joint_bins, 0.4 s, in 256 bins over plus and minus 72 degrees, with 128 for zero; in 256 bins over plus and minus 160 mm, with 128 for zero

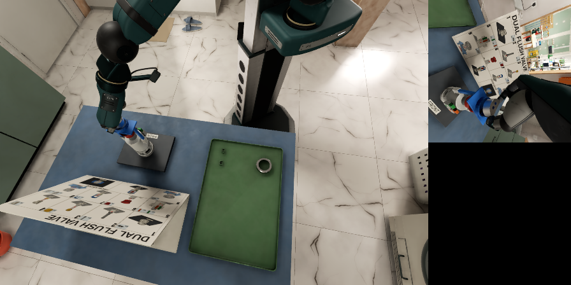R joints 80 42 75 25 -55, 170 -700 1111, -45 -31 -84, 78 -60 -19, 22, tips 15 21 125, 15 71 126, 6 44 69. Torso joints 733. Base. Camera 562 -524 1582, -39 10 -91, 41 91 -7

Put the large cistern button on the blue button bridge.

128 129 130 124 128 18 128 128 128 128 128 128 128 128 128 128 128 128 128
